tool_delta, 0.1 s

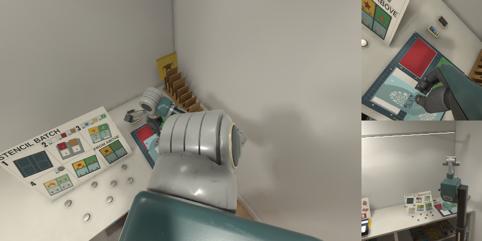R -108 625 331, 33 84 -43, -50 54 67, 0, tips 15 41 124, 23 52 125, 6 52 124, -10 43 56, -22 42 51. Base. Head -77 57. Camera 785, 0 84 55, 100 0 0

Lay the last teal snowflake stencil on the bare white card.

R521504543519499500500t502510496i499495498m499497499r500500500l501499501 B500500500
